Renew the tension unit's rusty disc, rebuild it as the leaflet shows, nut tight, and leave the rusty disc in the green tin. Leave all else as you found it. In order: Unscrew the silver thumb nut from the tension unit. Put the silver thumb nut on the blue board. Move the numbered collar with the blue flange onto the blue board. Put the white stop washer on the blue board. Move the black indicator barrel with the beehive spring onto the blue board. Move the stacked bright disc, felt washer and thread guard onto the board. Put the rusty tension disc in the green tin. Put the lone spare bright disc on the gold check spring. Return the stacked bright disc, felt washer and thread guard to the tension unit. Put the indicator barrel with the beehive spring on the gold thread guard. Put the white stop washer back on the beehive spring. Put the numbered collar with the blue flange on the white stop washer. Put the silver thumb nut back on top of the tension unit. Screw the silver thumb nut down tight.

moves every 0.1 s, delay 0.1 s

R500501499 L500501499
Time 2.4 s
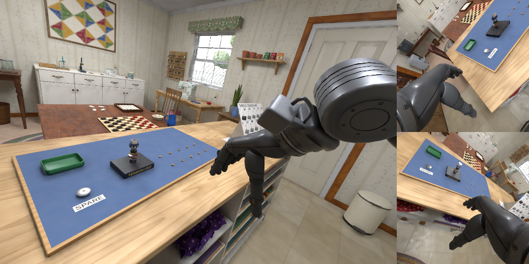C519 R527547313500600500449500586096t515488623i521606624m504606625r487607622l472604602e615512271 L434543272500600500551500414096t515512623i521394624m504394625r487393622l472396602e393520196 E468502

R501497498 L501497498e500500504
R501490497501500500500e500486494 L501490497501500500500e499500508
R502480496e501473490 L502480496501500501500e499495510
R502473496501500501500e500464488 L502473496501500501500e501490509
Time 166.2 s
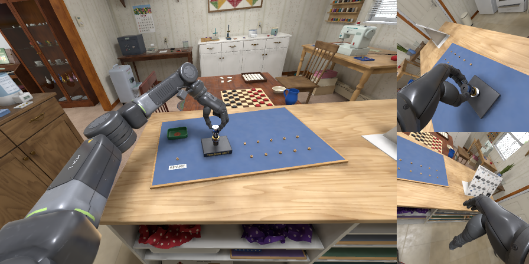C536 R603548267500600500551500586096t515488623i521606624m504606625r487607622l472604602e601503164 L510591380500600500402500520020t515471625i524436625m506436625r490457556l478458551e436559330 E531529

L499501498500454500500t500501500i500498500m500498500e470498493
L500501498500448500500t501502500i499497500m500498500
L501499497500448500500t501503500i500496500m500497500
L501500497501448500500t500503500
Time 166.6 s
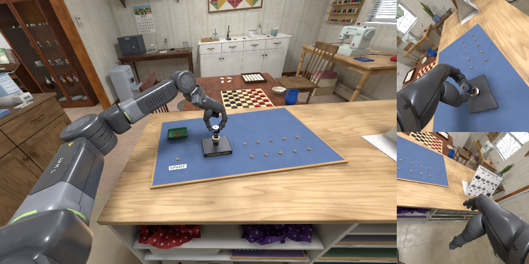C536 R603548267500600500551500586096t515488623i521606624m504606625r487607622l472604602e601504164 L510592380499600500410499457025t515473624i523432625m506433625r490457556l478458551e424557327 E531529

L501499498501448499500t500503500m500498500r500502502l500501501
L501500498501447499500m500498500r500503504l501503503e517500506
L502500498500445500500r500502506l501502505
L502501498500441500500t500499500m500501500r500501508l501501507
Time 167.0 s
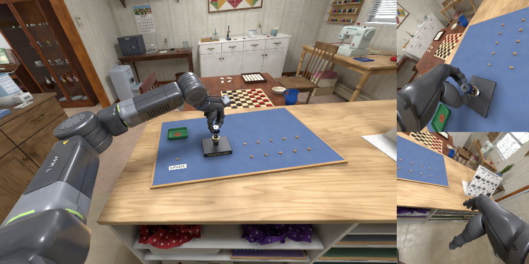C536 R603548267500600500551500586096t515488623i521606624m504606625r487607622l472604602e601503164 L510591380500600500459500409030t515476624i524430625m506431625r490460560l479461554e426556328 E531529

L502500498500439500500t500495500i500504500m500505500
L501500498500438500500l500500503e557495510
L501500498500443501500t500496500i500504500m500504500
L500500498500453501500i499500500m500501500e549494503
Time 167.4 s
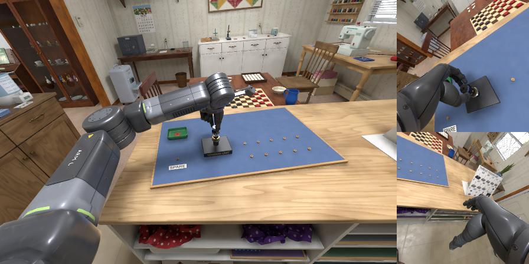C536 R603548267500600500551500586096t515488623i521606624m504606625r487607622l472604602e601503164 L510591380501600501537500407022t515472625i524434625m506435625r490460566l479461559e443554331 E531529

L500500497499477501500t501491497i499503499m500504498r500500499l500500499e526491500
L499500497499506501500t502484495i499506498m500507497r500500497l501500497
L499500498499533501500
L499500498500550500500t501488497i500505499r500500497l501499497
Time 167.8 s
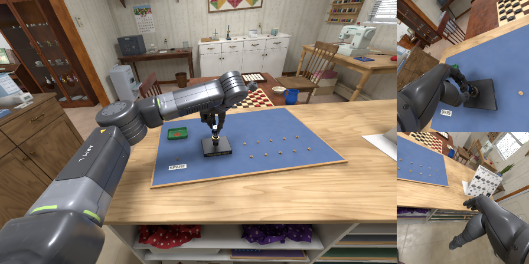C536 R603548267500600500551500586096t515488623i521606624m504606625r487607622l472604602e601503164 L510591380500600500540500408018t516469624i523436624m506437624r490460563l479461557e444552331 E531529

L499500499500559500500t500487496i500506499r500500497l501500497
L500500498500562500500t500484495i499507498m500507497l500500498
L500500498500561500500t501483495r500500497l500500498
L500500498500558499500t501484495i499507498l500500498e475507493
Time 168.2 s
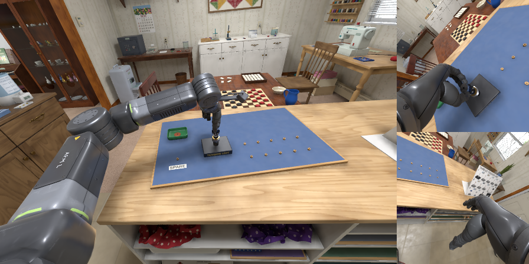C536 R603548267500600500551500586096t515488623i521606624m504606625r487607622l472604602e601503164 L510591380499600500463499407017t515469624i523436625m507437624r490460560l479461554e427555328 E531529

L500500498500555499500t501486496m499507498r500499497l500499498
L500500499500554499500l500499498
L500500499500552499500t500487496i499506498m500506498
L500500499500552499500t500488497i499506499r500499499l500499499
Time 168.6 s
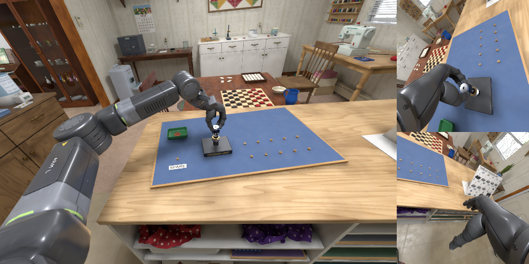C536 R603548267500600500551500586096t515488623i521606624m504606625r487607622l472604602e601503164 L510591380499600500411499455017t516469624i524436625m506437625r490459557l479460552e424558327 E531529

L500500498500553499500t499489497m500505498
L500500498500550499500i499506499r499499499l500499499
L500500497499544499500t499491498i499505499m500504499
L500500497499522500500t500496499i500502499m500502499
